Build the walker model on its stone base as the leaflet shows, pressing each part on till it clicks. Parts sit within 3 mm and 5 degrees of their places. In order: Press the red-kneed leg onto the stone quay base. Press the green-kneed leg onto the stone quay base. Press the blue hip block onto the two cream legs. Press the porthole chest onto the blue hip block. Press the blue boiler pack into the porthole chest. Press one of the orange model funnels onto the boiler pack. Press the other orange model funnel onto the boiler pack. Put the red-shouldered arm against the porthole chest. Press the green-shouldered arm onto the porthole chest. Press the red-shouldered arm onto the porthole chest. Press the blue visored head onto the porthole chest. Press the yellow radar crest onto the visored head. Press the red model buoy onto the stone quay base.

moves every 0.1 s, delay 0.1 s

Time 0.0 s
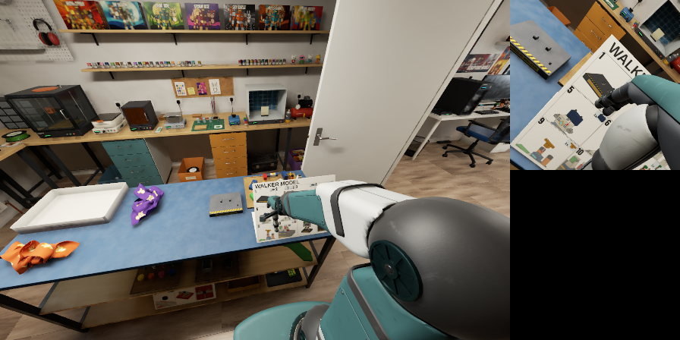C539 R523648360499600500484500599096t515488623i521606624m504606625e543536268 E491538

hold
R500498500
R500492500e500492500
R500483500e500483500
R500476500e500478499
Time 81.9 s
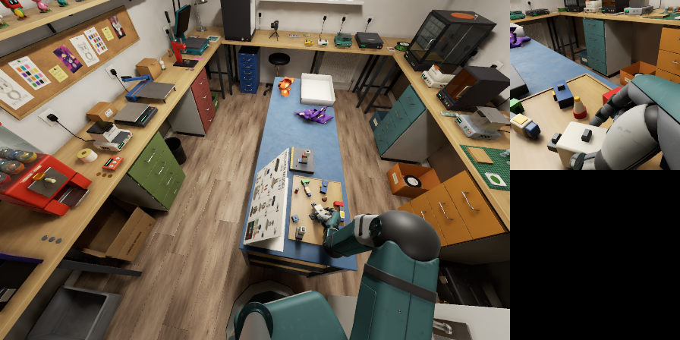C556 R588706331470569566591500541023t515520624i515572625m506543571e573585271 E577555

R518498496500504500500
R521499495500504500500
R520500496500504500500
R515502497500503500500
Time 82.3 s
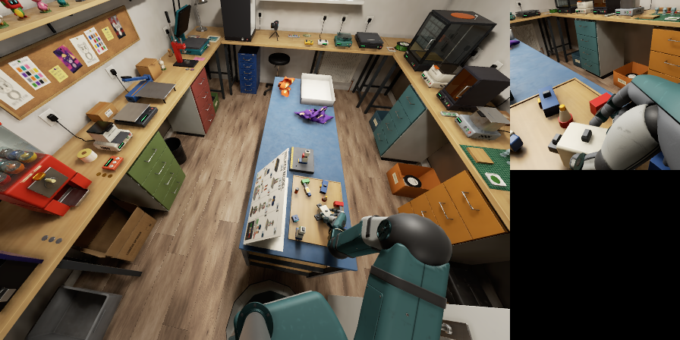C556 R595705330474569567593500536023t515520624i515572625m506543571e577584269 E577555

R509503498499501499500
R505501500493497497500
R502499502487492494500
R500498503483489492500
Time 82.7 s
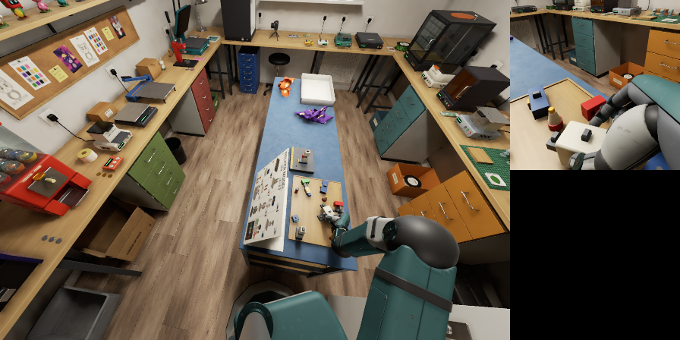C556 R599706330475574562593500538023t516520625i515572625m506543570e579584268 E577555

R500498504482486491500
R499498505482484490500
R498498505483482489500
R497498505484480488500
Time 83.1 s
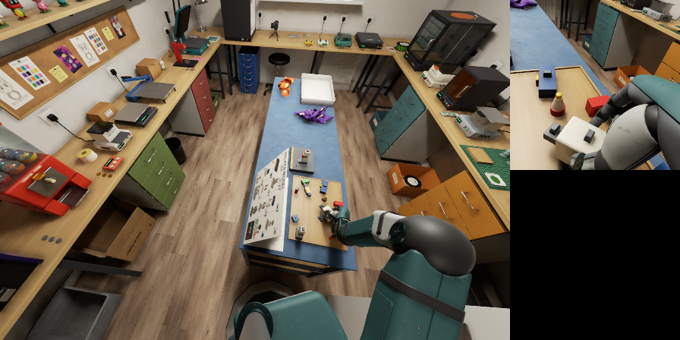C556 R598706330476590536583500556023t515520625i515572625m506543570e577578266 E577555

R497499505486479488500
R496499504487478487500
R496499504489478487500
R495500504491477487500
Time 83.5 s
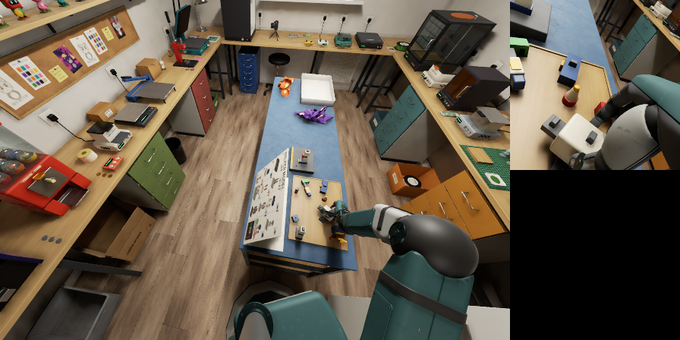C556 R598706331486598511561500579023t515520625i515572625m506543570e575575266 E577555

R495500503492477486500
R495500502493477486500
R494500502494477485500
R494500501496477484500
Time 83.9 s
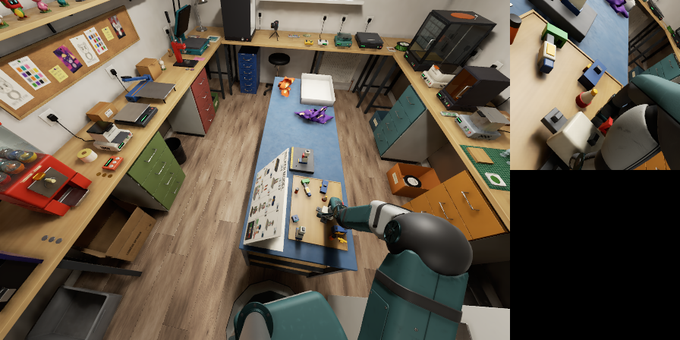C556 R597706332505600498532500595023t515520625i515572625m506543570e573575266 E577555

R494501500497478484500
R494501499498478484500
R494501499499478483500
R494501498501479482500
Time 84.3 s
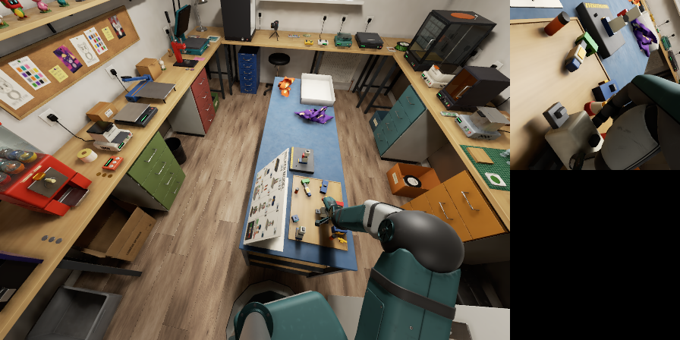C556 R595706332529596500500500600023t515520625i515572625m506543570e571575267 E577555

R495502497503480481500
R495502497504481480500
R495502497505482480500
R496503497506485480500
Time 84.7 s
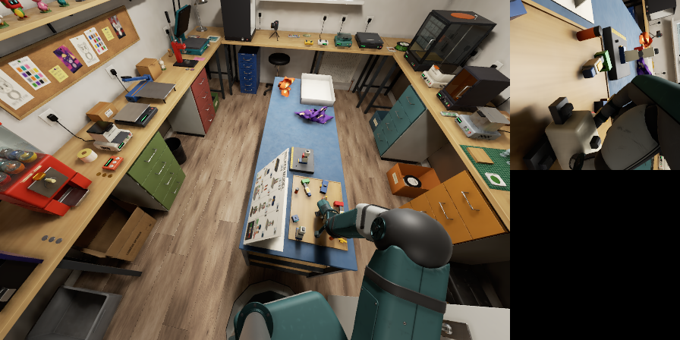C556 R594706332552584516471500596023t515520625i515572625m506543570e569576269 E577555

R497503497507488482500
R498502497507491485500
R498502497506493488500
R499501498503496493500
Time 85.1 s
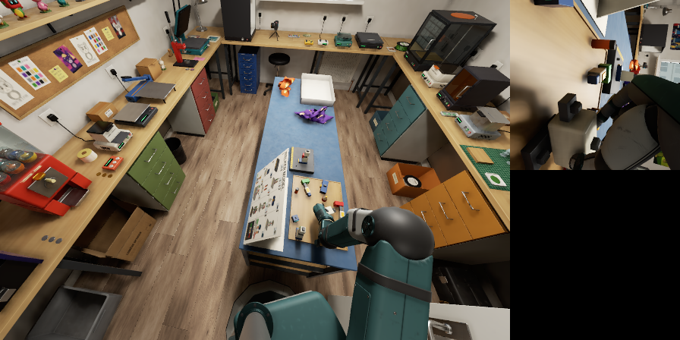C556 R593706331566567533456500590023t515520625i515572625m506543570e568581271 E577555

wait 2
Rt499502500i500498500
R500500500t500501500i500499500
Rt500499500i500501500
Rt500497500i500503500
Rt500495500i500505500
Rt500491500i500509500m500500502
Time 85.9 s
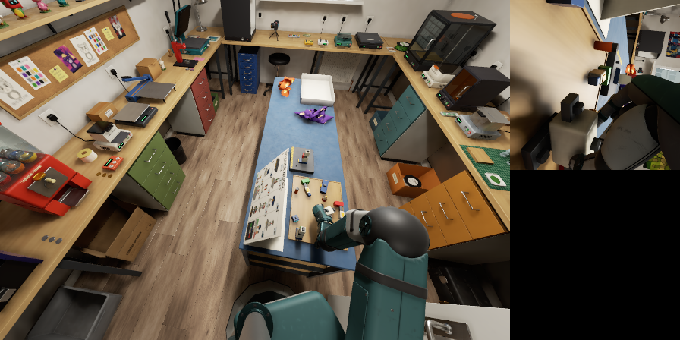C556 R593707331568564536454500589025t515519625i515574625m506543570e568583272 E577555

Rt500494500m500500503
hold
Rm500500502
hold
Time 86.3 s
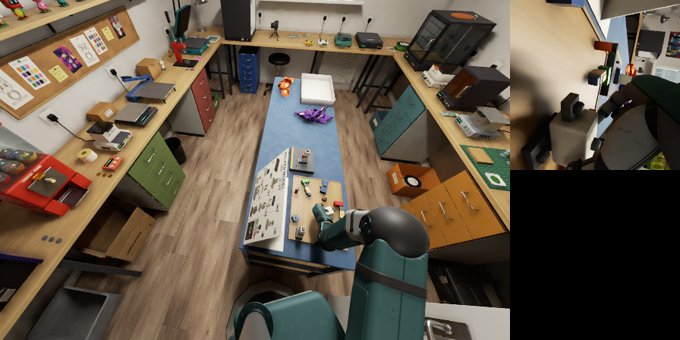C556 R593707331568564536454500589036t515512625i515582625m506543573e568583272 E577555

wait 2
R497491497501501501500
R494482495502502505500
R495482494504507511500
R499487495506512517500
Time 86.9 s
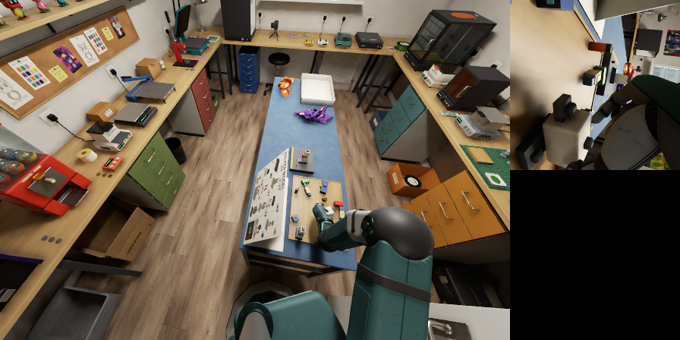C556 R592703330567565536455498589037t515511625i515582625m506543574e567580271 E577555

R503491497507515521500
R504493498507516523500
R504494497508517523500
R504495496508517523500t500494500i500506500
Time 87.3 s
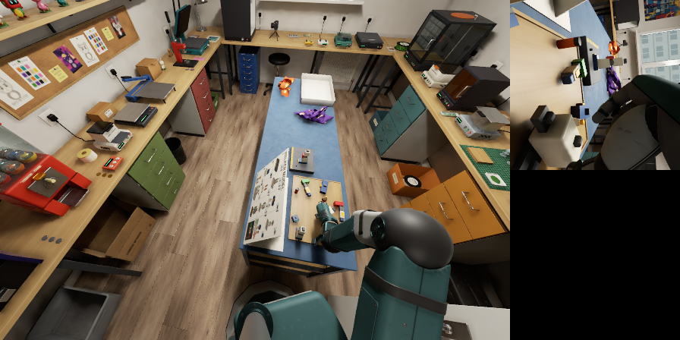C556 R592699328553579530477479595037t515511625i515582625m506543574e568575268 E577555

R505496497508517523500t500488500i500512500
R505497497509517522500
R506498497509517522500
R506499497509517522500
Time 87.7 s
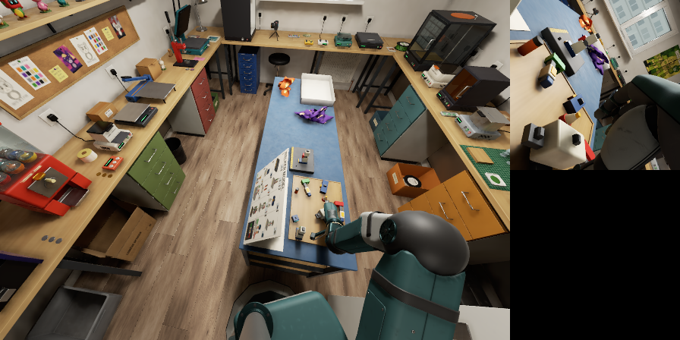C556 R593698327532590530510465593051t515502625i515592625m506543574e570573266 E577555

R506499497509517523500
R505500496509517522500
R505501497510517522500
R505501497510517522500
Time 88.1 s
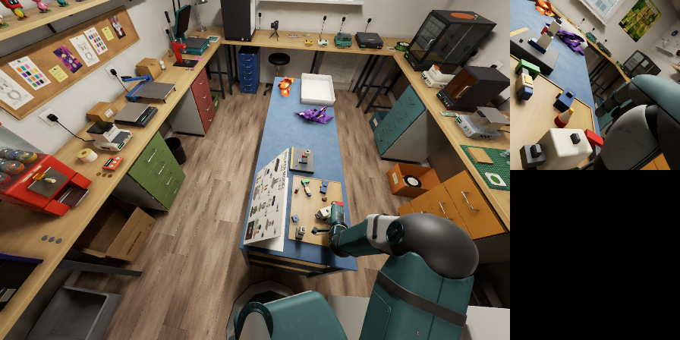C556 R594698326510592537544463582055t515499625i515594625m506543574e573574265 E577555

R506502497510517522500
R506503496510517522500
R505505497510517522500
R505505498511516522500
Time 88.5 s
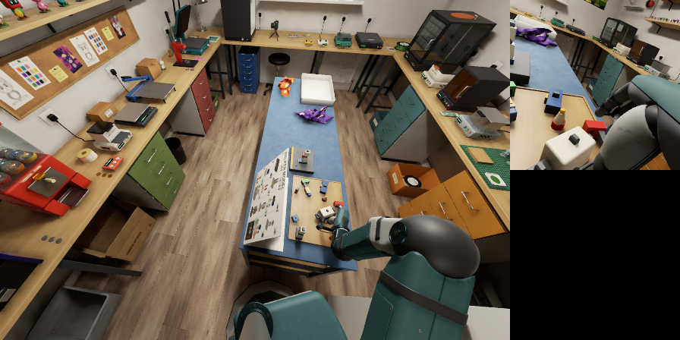C556 R595698325491586550572471563055t515499625i515594625m506543574e576576266 E577555

R505506498510516521500
R504508498510515520500
R503509500509512517500
R502511502507510514500
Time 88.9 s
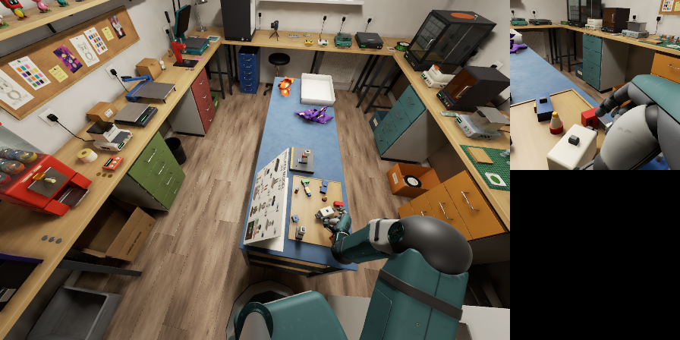C556 R596701325479573565591489541055t515499625i515594625m506543574e578580267 E577555

R501514504504506509500
R500515505
R500510504
R500504502
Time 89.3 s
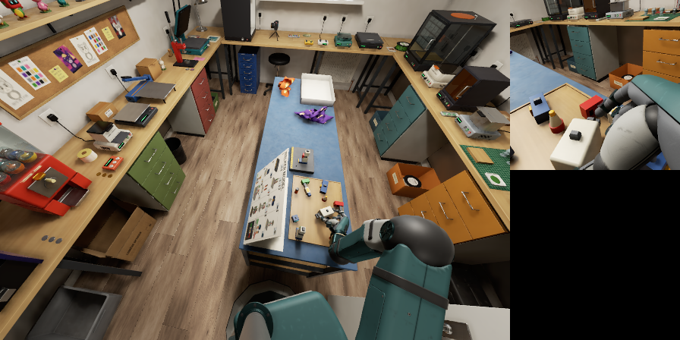C556 R597706327475565572595500532055t515499625i515594625m506543574e579586269 E577555

R500501500500500500500
hold
Rt500504500i500495500
hold
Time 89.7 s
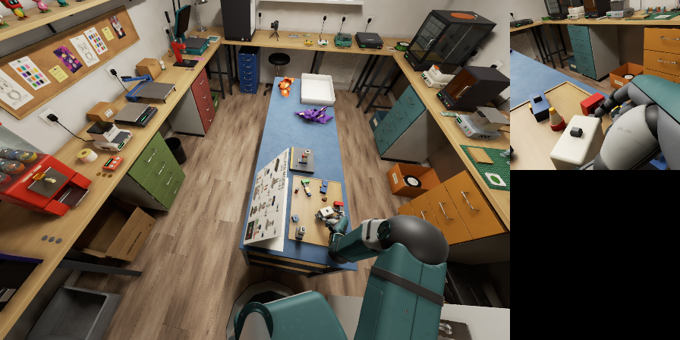C556 R597707328475565572595500532055t515499625i515594625m506543574e579588270 E577555

R500499499i500495500
Rt500504500i500495500
Ri500495500
Rt500504500i500495500
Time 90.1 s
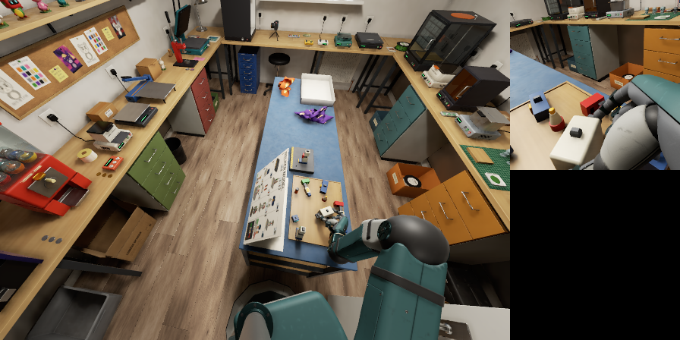C556 R597707328475565572595500532046t515504625i515587625m506543574e579587270 E577555

Rt500503500i500495500
Rt500503500i500495500
Rt500503500i501500500
Rt501501500i501498500
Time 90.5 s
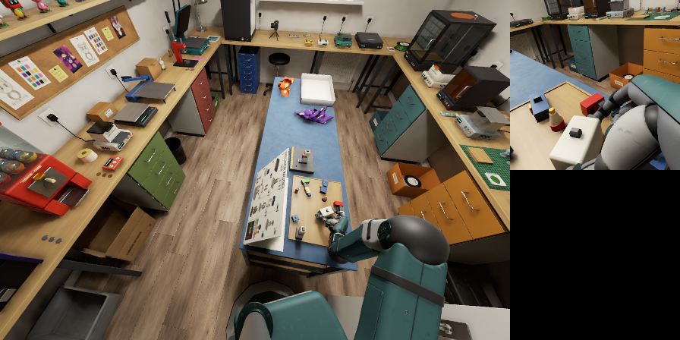C556 R597707328475565572595500532042t515507625i515583625m506543574e579587270 E577555

Rm500500498
Ri500496500m500500497
Rt500502500
Rm500500498
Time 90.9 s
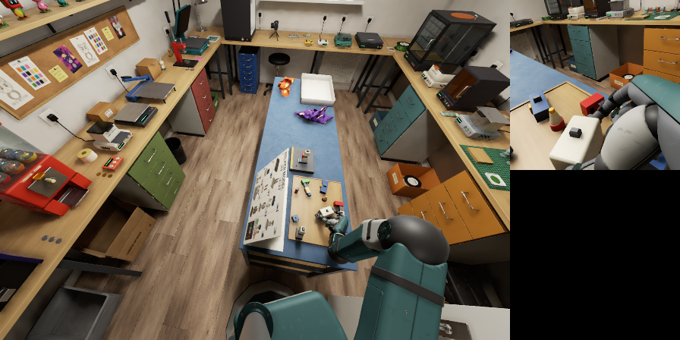C556 R597707328475565572595500532042t515507625i515583625m506543571e579587270 E577555

hold
R500500500499499499500
R500499501495497498500
R500498502489494496500
R499497503485491494500
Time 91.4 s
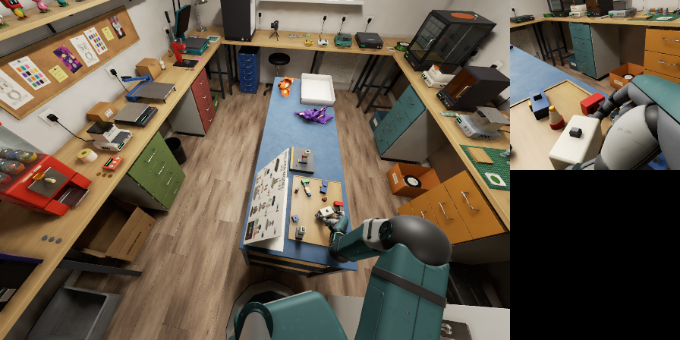C556 R597707328475569568594500535042t515507625i515583625m506543570e579586269 E577555

R500497503482488492500
R500497504481486491500
R500497504482484490500
R499498504483482489500
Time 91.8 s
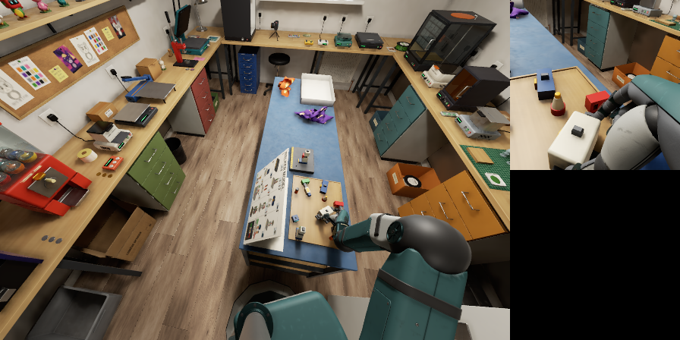C556 R597707328474586544586500551042t516507625i515583625m506543570e577579267 E577555

R499498504485481489500
R499499503488483490500
R499499503490484491500
R498499502492486492500
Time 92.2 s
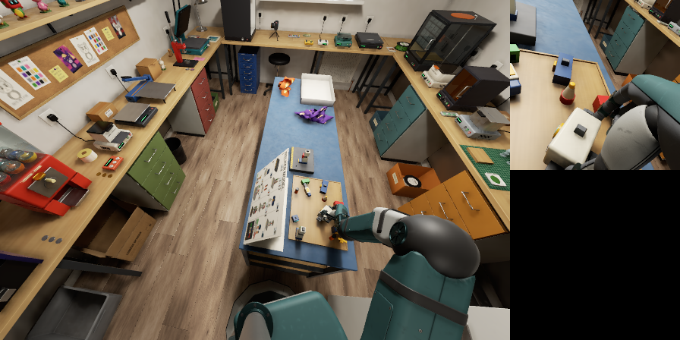C556 R597706329481596520571500571042t516507625i515583625m506543570e575575266 E577555

R498499501494489493500
R499500500497494496500
hold
hold
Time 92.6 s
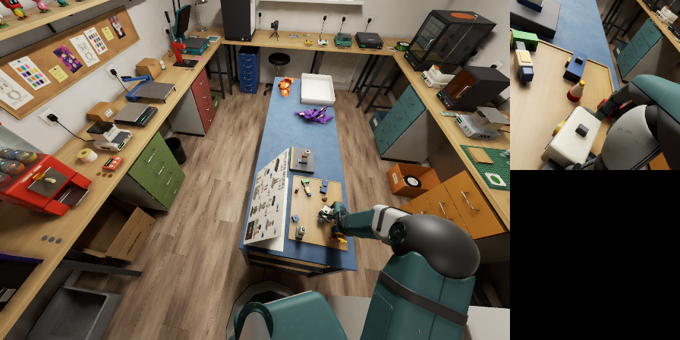C556 R596706329486598511560500580042t516507625i515583625m506543570e574575265 E577555

Rt499502500i500498500
R500499500500500500500t500501500i500499500
Rt500499500i500501500
R500500500t500497500i500503500
Rt500494500i500505500
Rt500491500i500511500m500500502
Rt500495500i500509500m500500503
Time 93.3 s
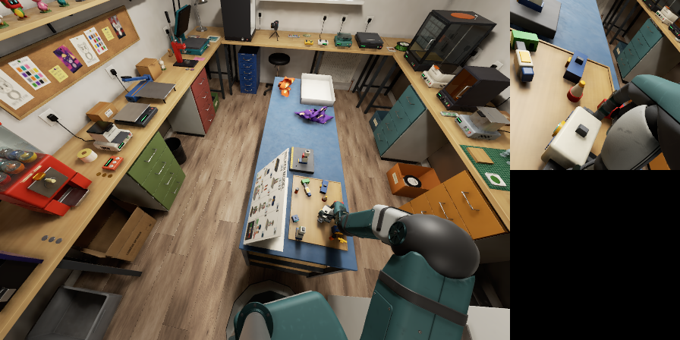C556 R596706329486598511560500580048t515503625i515587625m506543570e574575265 E577555

hold
Rt500501500m500500502
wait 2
R499489502
R496479507500499500500
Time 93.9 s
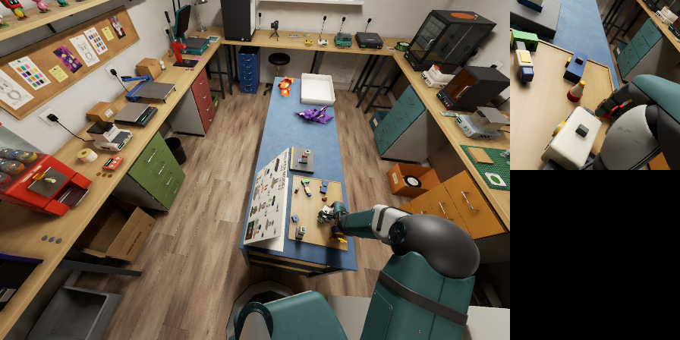C556 R596706329486598511561500580055t515499625i515594625m506543574e574575265 E577555

R488474518500496500500
R480477529500494500500t500505500i500494500
R472482539500492500500t500511500i500488500
R467487543500491500500t500511500i500488500
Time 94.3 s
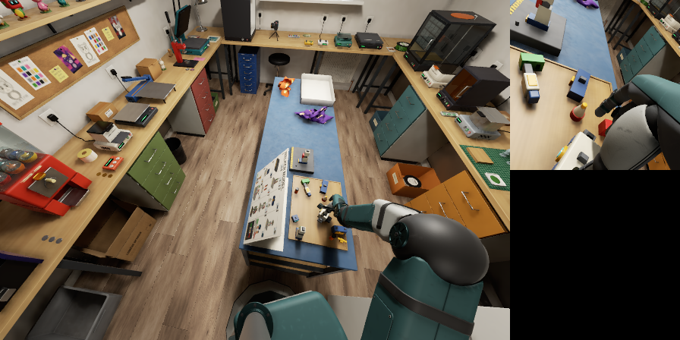C556 R592697336486598510557500582053t515500625i515593625m506543574e570570264 E577555

R463492543500491500500t500511500i500489500
R461496541500491500500t500510500i500488500
R462500537500492500500t500510500i500490500
R465504532500493500500t500509500i500494500
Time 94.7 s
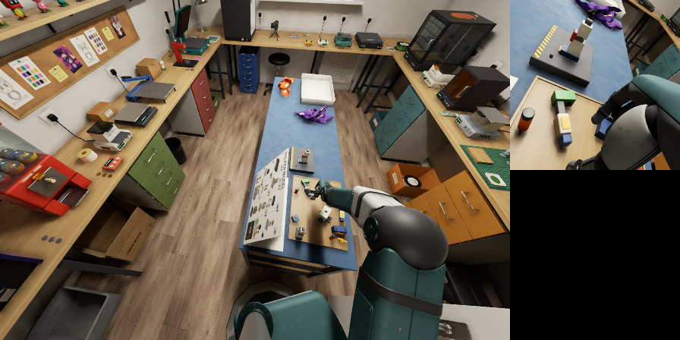C556 R578693353485599508545500589033t515513625i515578626m506543574e562573269 E577555

R472510523501494500500t500500499i500497500
R479514516501496500500t500500499i500495499m500500498
R488511508t500500499i500498500m500500501
Rt500503500i500497500m500500499
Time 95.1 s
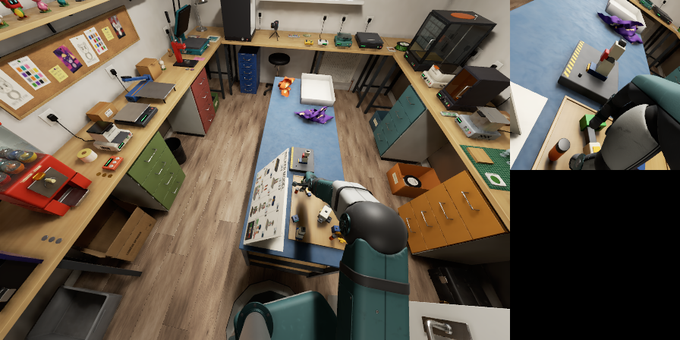C556 R566697363485599506538500593024t515519624i515572625m506543574e557580274 E577555

Ri500499500m500500499
Rt500500501i500499500m500500501
R500501500t500501500i500502500
R499510500t500501500i500502500
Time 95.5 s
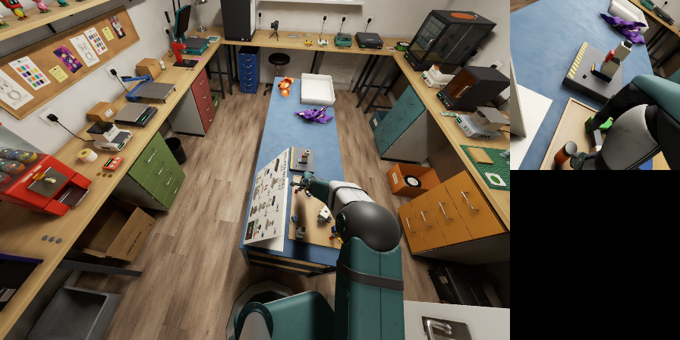C556 R565698364484599506537500593020t515521624i515569625m506543573e556582275 E577555

R498520500500499500500
R498527500
R498528501
R498524500
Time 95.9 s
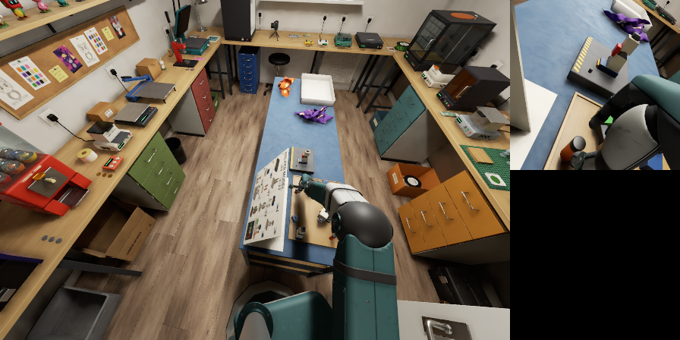C556 R564705364484599506537500593021t515522624i515571625m506543574e556587277 E577555

R498517500
R499509500
hold
hold
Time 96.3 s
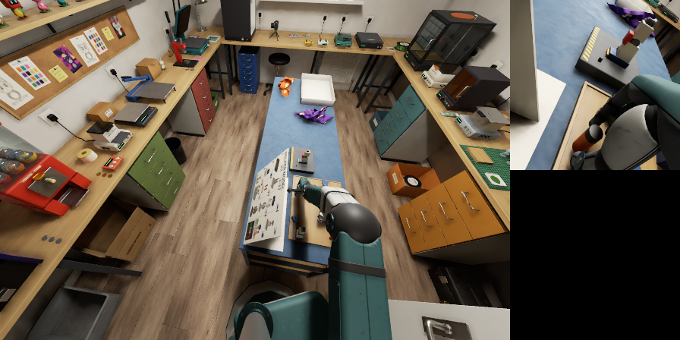C556 R563713365484599506537500593021t515522624i515571625m506543574e556593279 E577555

hold
hold
Rt500505500i500495500
hold
hold
